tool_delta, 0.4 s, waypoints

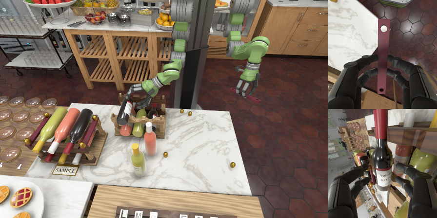R -160 615 643, -79 57 -22, 59 80 -5, 62, tips 18 -39 147, 18 39 147, -18 40 147, -18 -39 146. L 448 608 689, 2 98 -21, 86 10 51, 15, tips 18 16 144, 18 -15 144, -18 -15 144, -18 16 144. Base. Camera 809, 0 73 69, 100 0 0

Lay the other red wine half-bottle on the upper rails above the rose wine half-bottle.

R499500499500500500501t500500500m500500500r500500500 L538383608492517506485t500470482i500543470m500543470r500457470
